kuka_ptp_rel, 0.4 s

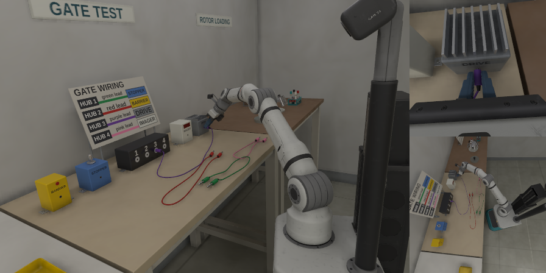R joints 58 46 54 33 52 -55, 559 -628 52, 63 -19 -76, -30 -95 0, 14. Torso joints 292. Base. Camera 144 885 463, 26 -92 -29, -96 -25 -8

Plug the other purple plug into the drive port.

PTP_REL {A1 -0.09, A2 0.32, A3 -0.60, A4 -0.19, A5 0.19, A6 0.31}
GRIP(0.5)
